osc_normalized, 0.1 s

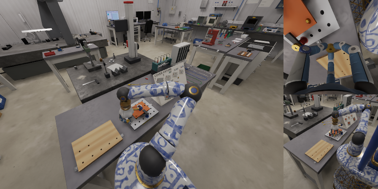R 346 -47 100, 0 2 -100, -52 85 1, 19, tips 0 -18 145, 15 8 146, -15 9 145. Base. Camera 5 100 684, 58 -45 -68, -62 -79 0

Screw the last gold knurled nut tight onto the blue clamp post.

[-0.015, -0.148, 0.020, 0.009, -0.008, 0.326, 0.94, 0.000, 0.000, 0.000, 0.000, 0.000, 0.000, 0.000, 0.000, 0.000, 0.000, 0.000, 0.000]
